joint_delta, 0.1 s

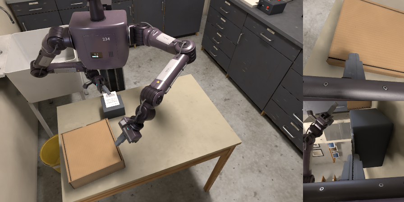R joints -10 45 -102 127 68 16 88, 207 -1 877, 85 52 -5, -4 -3 -100, 0. L joints 99 41 -108 88 -38 24 85, 598 64 943, 18 -64 -75, -90 -41 13, 0. Torso joints 681. Base. Camera 1094 165 1759, -67 7 -74, 11 99 0

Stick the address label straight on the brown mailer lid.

R500499501500499498499501 B500500500
